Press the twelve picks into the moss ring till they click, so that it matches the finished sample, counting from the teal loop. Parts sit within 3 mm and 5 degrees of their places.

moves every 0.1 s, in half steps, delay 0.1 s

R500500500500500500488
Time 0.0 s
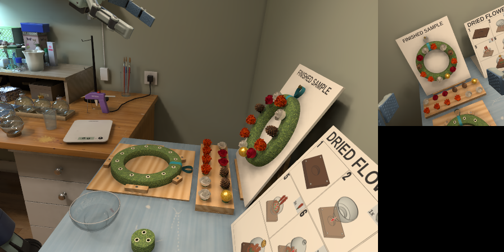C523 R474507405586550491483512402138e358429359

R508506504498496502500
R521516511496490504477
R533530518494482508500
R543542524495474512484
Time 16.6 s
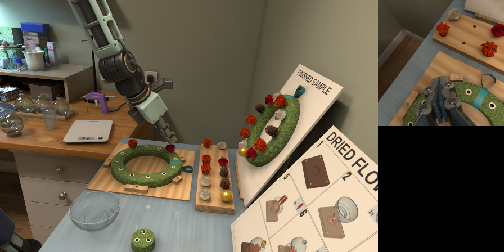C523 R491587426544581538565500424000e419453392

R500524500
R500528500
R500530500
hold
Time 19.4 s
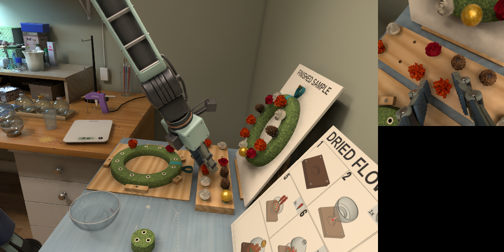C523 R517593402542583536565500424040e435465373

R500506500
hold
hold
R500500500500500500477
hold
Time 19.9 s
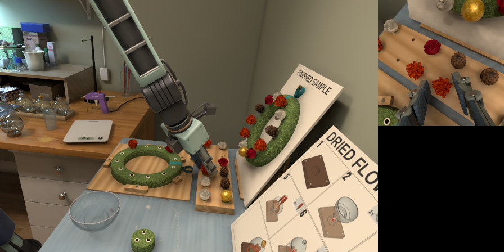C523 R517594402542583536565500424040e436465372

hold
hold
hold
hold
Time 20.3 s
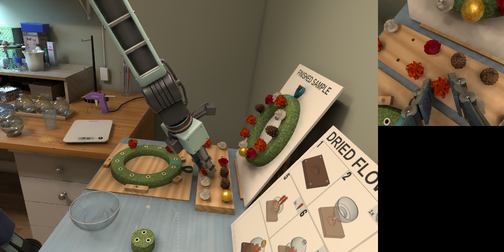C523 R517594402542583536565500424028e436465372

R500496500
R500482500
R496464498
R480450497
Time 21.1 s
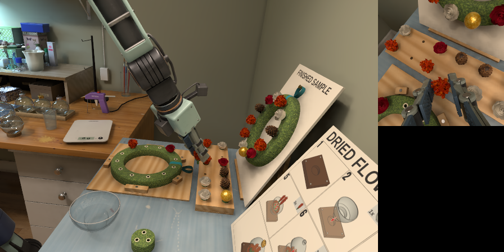C523 R507581401542583536565499424028e423451371

R417496486
R417500486
R417502486
R417506486
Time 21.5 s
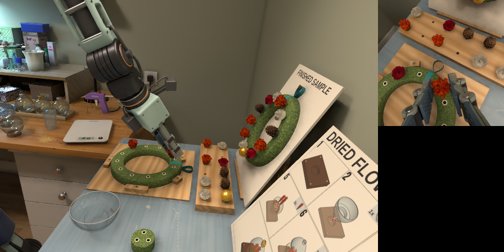C523 R489580397543583536565500424028e415445368

R421506488
R435508489498500502500
R451510490
R476508495
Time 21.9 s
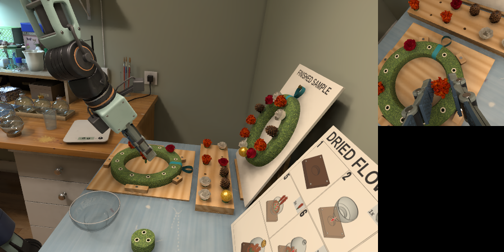C523 R473581395542583535565500424028e410441370

hold
hold
hold
R488504495
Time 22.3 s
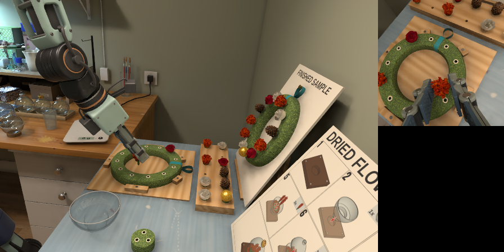C523 R471582394542584535565500424028e410441370

R478508491
R480516491
R488526493
R494532496
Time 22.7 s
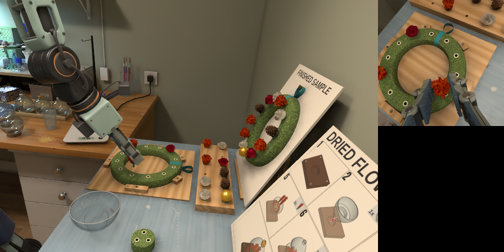C523 R468584393542584535565500424028e412443371

R498528498
R500528500
R500530500
R500526500e525522521
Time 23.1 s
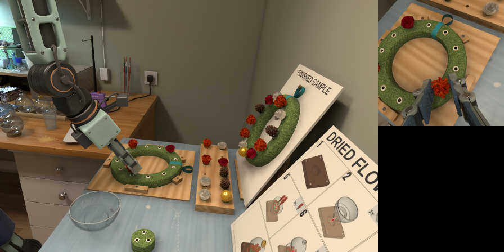C523 R467591393542584536565500424028e418448373

R500522500e519520523
R500522500e515516517
Re513514511
hold
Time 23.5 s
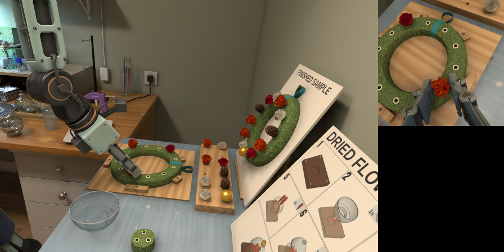C523 R467592393543583536565500424028e420449376

hold
R500512500
R500504500498500504510
R500502500498500502509
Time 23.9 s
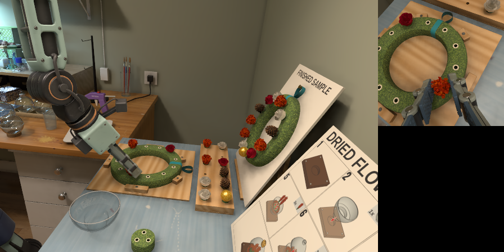C523 R467592392542583536565500424028e419449376

hold
hold
R500494500
R500478500
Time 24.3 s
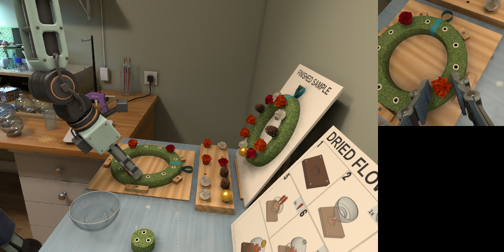C523 R467592393542583536565500424037e419448376

R502456500500500500503
R506432498500508500500
R516420493500518500500
R543430486500522500500
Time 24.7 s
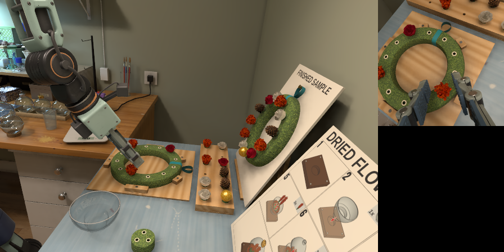C523 R469578392544583533560499420040e405439372

R569452478500524500500
R585474474502526500500
R589486471502526500500
R591494469500526500500
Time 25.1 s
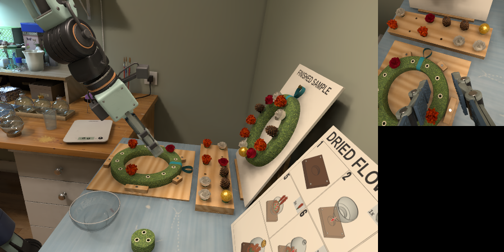C523 R483571387549583525546500411040e403438369

R591500469500526498500
R589508469500526498500
R587518470500526500500
R579536474500526500500
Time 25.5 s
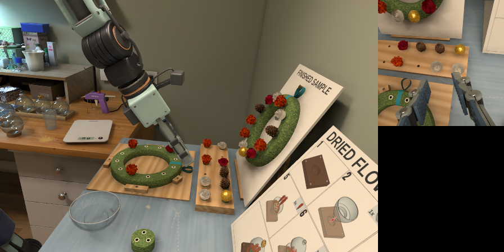C523 R505574380553584514526500403040e415445366

R565554477500526498500
R540554490500522498500
R520540495500516498500
R506522496500510498500
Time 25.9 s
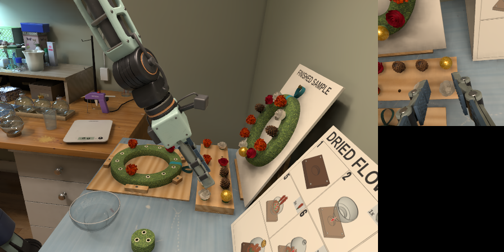C523 R514584376555583506510500400040e425455379

hold
hold
hold
R500512498
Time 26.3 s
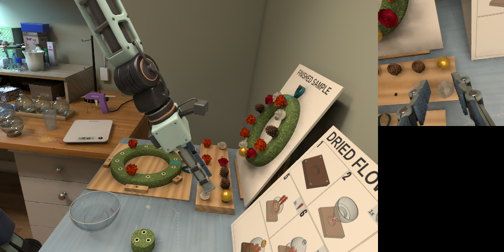C523 R514585376555583505508500400040e426456381

R500522498
R502532500
R500536500
R500530500
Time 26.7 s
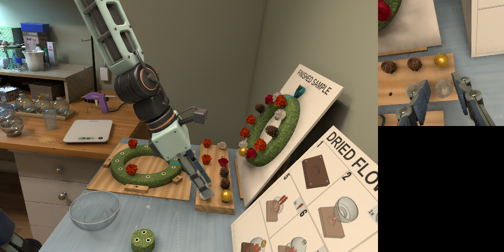C523 R515592376555583505508500400040e429460386

R500516500
R500506498
hold
hold
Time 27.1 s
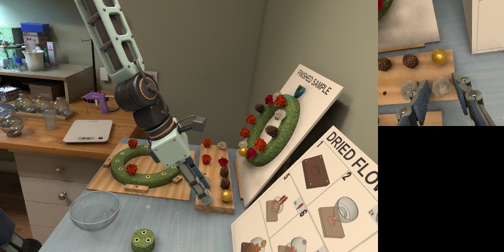C523 R515594376555583505508500400040e430462388

R500500502500500500486
hold
hold
hold
R500496500
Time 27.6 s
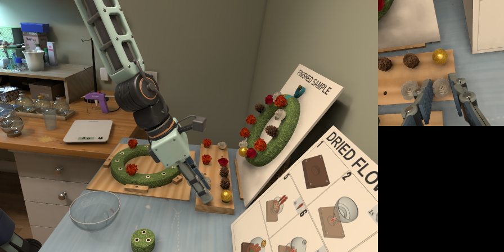C523 R515594376555583505508500400028e430462388

R500482500
R498464502500500500497
R485448513
R467438528
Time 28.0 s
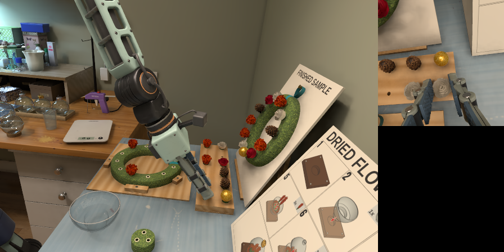C523 R514588377556583505508500400028e426456385

R450454547
R437476559
R433496563
R435502561
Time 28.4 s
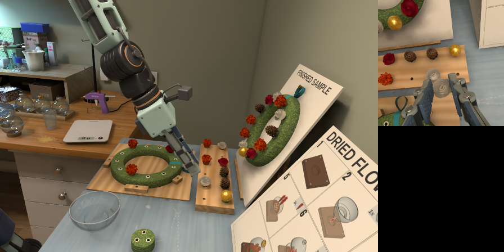C523 R503580387556583505508500400028e413450395

R446508549
R464510534
R483508515
hold
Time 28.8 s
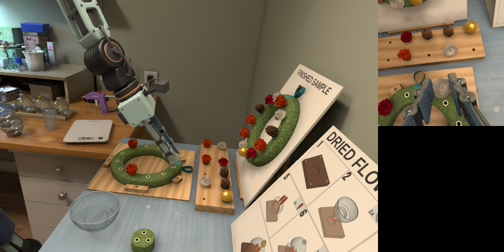C523 R492582397556583505508500400028e407450405

R500500500
hold
hold
hold
R488504501
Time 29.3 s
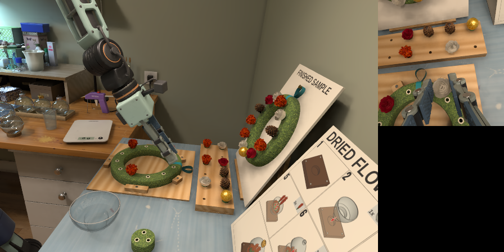C523 R492582397555583505508500400028e407450404

R478510499
R478516499e497510520
R486524501e503516522
R494528500e509520522
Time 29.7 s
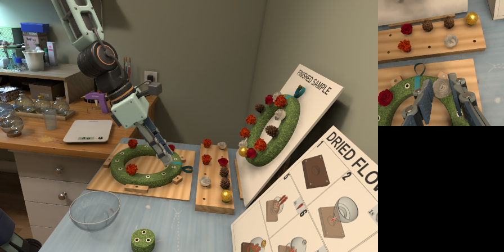C523 R488584397556583505508500400028e406452408

R498528500e513522519
R498526500e513522519
R500522500500500500508e511518515
R500512500e506512510
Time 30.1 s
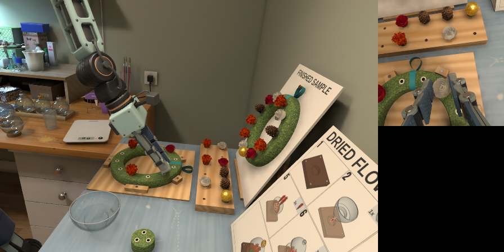C523 R488589397555583505508500400028e408456412

R500504500e502504504
hold
R500496500
R500478500
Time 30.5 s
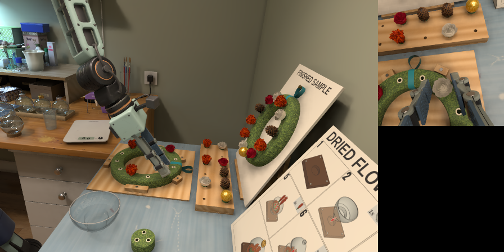C523 R488591397555583505508500400036e409457413

R500462500
R502468500
R506484500
hold
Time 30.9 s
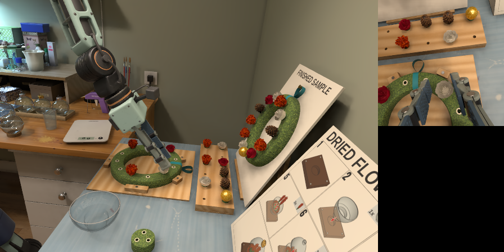C523 R488585397555583505508500400036e406452408

hold
hold
R500500500500500500464
hold
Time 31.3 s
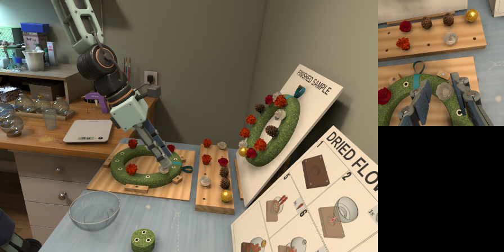C523 R489585397555583505508500400036e406452408

hold
hold
hold
hold
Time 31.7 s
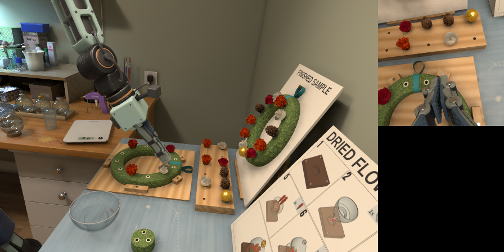C523 R489585397555583505508500400000e406452408

R500504500
R500512500
R500516500
R500518500
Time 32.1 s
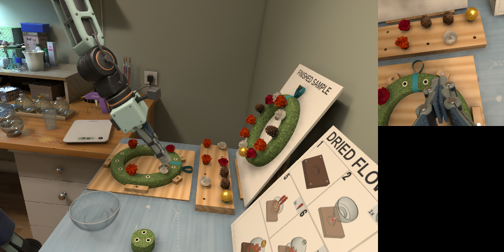C523 R489586397556583505508500400000e407453409

R498520500
R500526500
R500526502
hold
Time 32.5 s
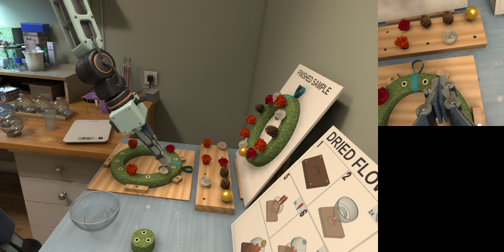C523 R488587397557582505508501400000e408454411

hold
R500508500
R504492500
R520482497
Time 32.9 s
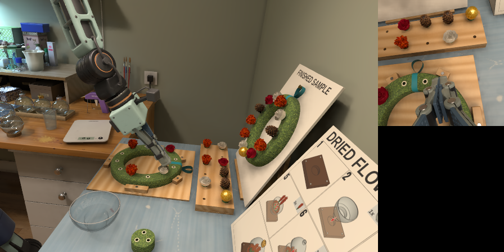C523 R489586397555583504508500400000e407453409

R540478492500504500540
R563486487500508500500
R583492484500508500500
R593498481500508500500
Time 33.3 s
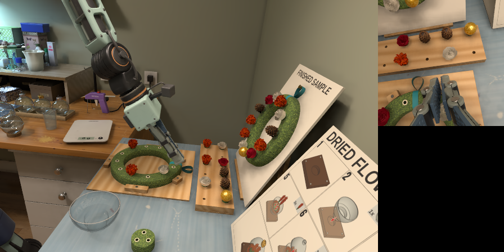C523 R502583394555583502504500400017e414453401

R593500481500508498500
R593502481500508498500
R589504481502510500500
R571508484502508500500
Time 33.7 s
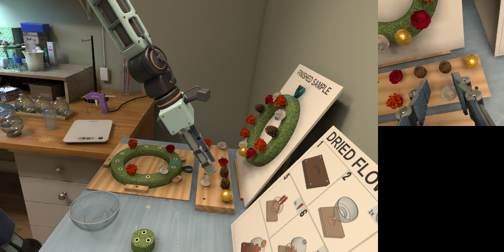C523 R522584390555583498497500400040e427459388

R548512490500504498500
R522510499500502498500
hold
hold
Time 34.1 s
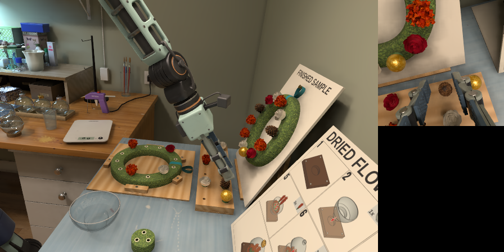C523 R529585389556583496494500400040e431462385

hold
R500510498
R500520496
R500530498
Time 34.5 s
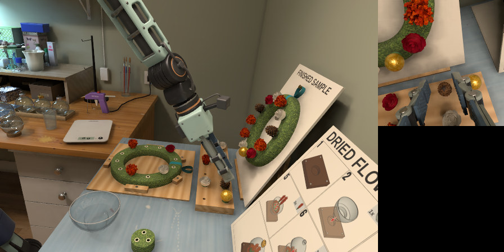C523 R528587388556583497494500400040e431463386

R502534500
R500530500
R500516500
R500506500
